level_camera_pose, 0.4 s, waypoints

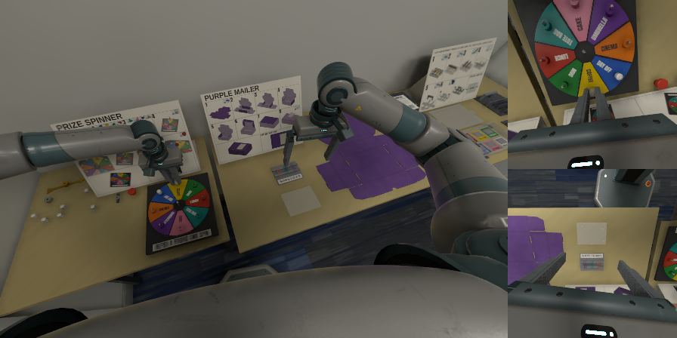R 172 498 370, 0 100 0, -99 0 -17, 128. L -312 665 384, 0 100 0, -97 0 -23, 14. Base. Camera 1517, 0 83 55, 100 0 0
R543625343500600500401500483128 L422666346500600500403500477014 B500500500

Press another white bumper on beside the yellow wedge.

R543625342 L422666346500600500403500477029
